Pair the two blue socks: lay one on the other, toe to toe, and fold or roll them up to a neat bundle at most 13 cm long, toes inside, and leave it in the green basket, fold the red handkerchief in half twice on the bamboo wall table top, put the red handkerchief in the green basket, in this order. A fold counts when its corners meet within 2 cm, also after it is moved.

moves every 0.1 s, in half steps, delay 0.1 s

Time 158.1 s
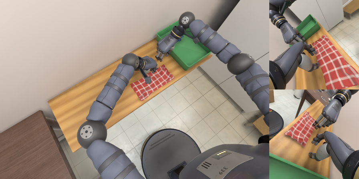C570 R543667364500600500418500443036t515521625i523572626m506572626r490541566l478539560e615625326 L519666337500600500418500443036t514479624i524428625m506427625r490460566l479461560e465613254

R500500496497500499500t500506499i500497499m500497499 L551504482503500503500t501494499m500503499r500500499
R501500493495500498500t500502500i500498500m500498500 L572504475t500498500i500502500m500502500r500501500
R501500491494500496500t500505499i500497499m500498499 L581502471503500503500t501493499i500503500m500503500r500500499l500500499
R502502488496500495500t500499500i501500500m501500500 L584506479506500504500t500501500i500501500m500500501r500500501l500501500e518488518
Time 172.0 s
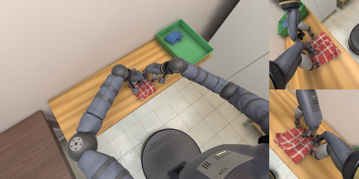C570 R521679333491598484420502559017t516533623i523565625m506564623r490540562l479539556e619657306 L500678324486598490419483444028t515475625i523432625m506431625r490460566l479461559e457615245

Rr500501499l500501499 L485500491
Rm500500501r500501500l500500501 L485500489
Rt500499500r500501501 L485500489
Rm500501501r500500502l500500502 L483500490
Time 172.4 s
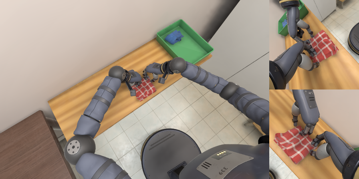C570 R521679333491598484420502559019t515531624i523565625m506564624r490541561l479540555e619657306 L497678322486598490419483444029t515475625i523432625m506431625r490460566l479461559e456615242

Rt500499501r500500502l500500502 L489500494
Rt500499501r500500502
hold
Ri501500500r500500501l500500501 L500500500
Rm500500501
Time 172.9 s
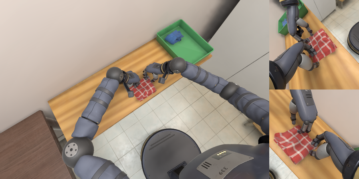C570 R521679334491598484420502559021t515529624i523565625m506564624r490541564l479540557e619657306 L495678320486599490419483444029t515475625i523432625m506431625r490460566l479461559e454615241

L497502499504500494500
Rr500500501 L497504497509500485500
L497508497512500482500
L495508498514500481500
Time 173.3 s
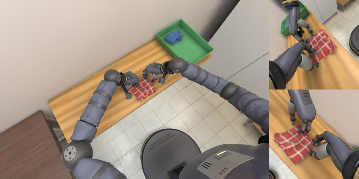C570 R521678334491598484420502559021t515529624i524565625m506564624r490541565l478540558e619657306 L495678320493600495418491443029t515475625i523432625m506431625r490460566l479461559e453617238

L497506499509500485500
hold
Li501500500
hold
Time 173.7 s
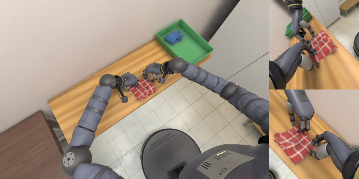C570 R521678334491598484420502559021t515529624i524565625m506564624r490541565l478540558e619657306 L495679320501600500418501443028t515475625i523432625m506432625r490460566l479461559e452621234

Lt500498500m500500501
Lt500494500i500508501m500508501
L503502503i500509500m500507500
Rl501500501 L506504504t500494500i500506500
L506504504t500494499i500504499m500505499
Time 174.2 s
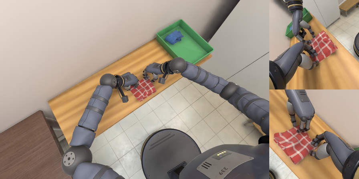C570 R521678333491598484420502559021t515529624i524565625m506564624r490541565l478540558e619657306 L495679321501600500418501443017t515470625i524439626m506437626r490460566l479461559e452621234

L506504504i499503499m500503499
L504504505t501487496i498507498m500507498r500500498l500499498
L504502505t500497499i500501500m500501500r500500501l500499500
L506502504t501491497i500503499m500504499r500500498l500500499
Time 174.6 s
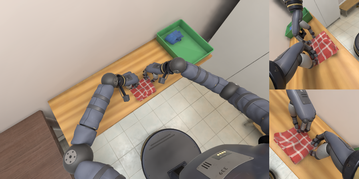C570 R521678333491598484420502559021t515529624i524565625m506564624r490541565l479540559e619657306 L497679322501600500418501443001t516460622i523445624m506444624r490460565l479461558e453621235

Lt501487495i499506498m500506497r500500497l500500498
Lt501489496m500505498l501500497
Lt499509503i501495502m500495502r500500502l500500502
Li501494502r500500502l500500502
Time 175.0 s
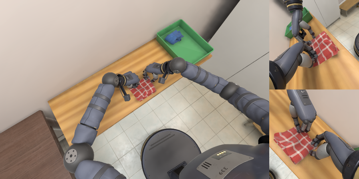C570 R521678333491598484420502559021t515529624i524565625m506564624r490541565l479540559e619657306 L497679322501600500418501443000t516455621i523446624m506447623r490460562l479460556e453621236

Li501493502r500500502
Lt500499501i501501501m500503501r500500501l501500501
Lm500503501
Lt500496500i500504500m500504500r500500501
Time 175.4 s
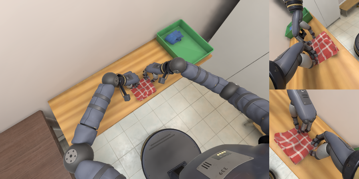C570 R521678333491598484420502559021t515529624i524565625m506564624r490541565l479540559e619657306 L497679322501600500418501443003t515462624i524444625m506444625r490460565l479461559e453621236

Lt500496500i500505500m500504500
Lt500496500i500505500m500504500
Lt500496500i500505499m500504500
L500504500t500495500i500505499m500505500
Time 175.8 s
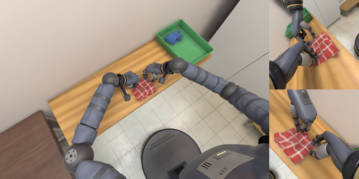C570 R521678333491598484420502559021t515529624i524565625m506564624r490541565l479540559e619657306 L497679322501600500418501443000t515459625i524449626m506449625r490460566l479461559e453621236

Lt500495500
Lt501494499i499501500m500501500
L499504498500500500500t502484494i497507497m499507496r500500498l500500499
Lt503471488i495513494m498514493r500500497l500500497
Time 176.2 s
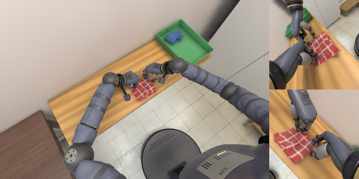C570 R521678333491598484420502559021t515529624i524565625m506564624r490541565l479540559e619657306 L498679322501600500418501443000t515458626i525451626m506451626r490460566l479461559e453621236

Lt503468486i494515493m498516492r500500497
Lr500500497l501500497
Li493513494m498513492r500500497
Lt503471486r500500497l501499498
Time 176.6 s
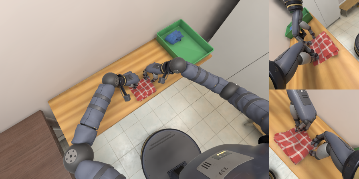C570 R521678333491598484420502559021t515529624i524565625m506564624r490541565l479540559e619657306 L497679322501600500418501443000t516453625i526453625m506454625r490460562l479461556e453621236

Lr500500497l500500498
Lt504472486i496516492l500500498
Lr500499497l500500498
Ll500499498
Li495515493
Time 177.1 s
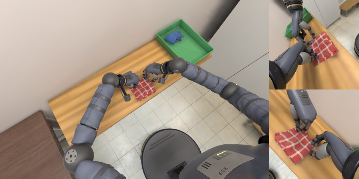C570 R521678333491598484420502559021t515529624i524565625m506564624r490541565l479540559e619657306 L497679322501600500418501443000t515451624i524452625m506454625r490460558l479460552e453621236

L500500500r499499499l500499499
L500492500l500499499e496488502
L501486502r500498499
L499488503
hold
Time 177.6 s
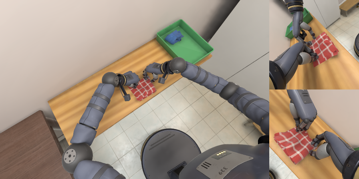C570 R521679333491598484420502559021t515529624i524565625m506564624r490541565l479540559e619657306 L498677322501600500418501443000t515451624i524451625m506454625r490458556l478459551e453619236

L500498500
hold
Lt500503500i500501499m500497500
L497500499t499507501i500498500m501494500r499500502l500501501
L492500497501500497500t499515502i501490501m501486501r500503503l501501503
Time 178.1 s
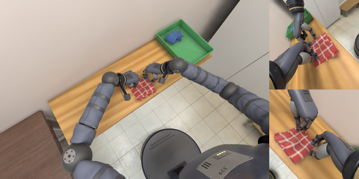C570 R521678333491598484420502559021t515529624i524565625m506564624r490541565l479540559e619657306 L498677322501600500418501443000t515452624i524451625m506454625r490457556l478458551e452619236

L491498495503500497500t500518501i499483500m500481501r500503506l501502507
L491498495t499523501i499485500m500483502r500501507l500501505
L493502494501500497500i499490499m500489500r500500506
L496508495501500497500l500500502
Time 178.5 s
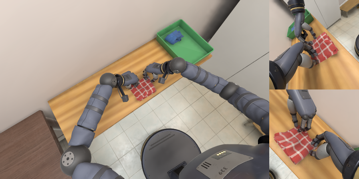C570 R521678333491598484420502559021t515529624i524565625m506564624r490541565l479540559e619657306 L496676321502600502418503443018t516469625i524435626m506436626r490460562l479461557e451620234

L497514497t500502500r500500502
L497518499
L500514500l501500501
hold
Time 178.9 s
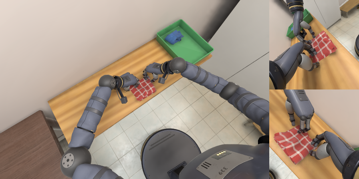C570 R521678333491598484420502559021t515529624i524565625m506564624r490541565l479540559e619657306 L495679320503600502418504443030t516476625i524431625m507430625r490460566l478461558e451621233

hold
L501508502t500496499i500501500m500503500l500500501
L503508503501500497500t500488499i500510500m500511500
L506508504t500494499i499501500m500502500
L506508504501500497500t501484496i499506498m499506497r500500498l500500498
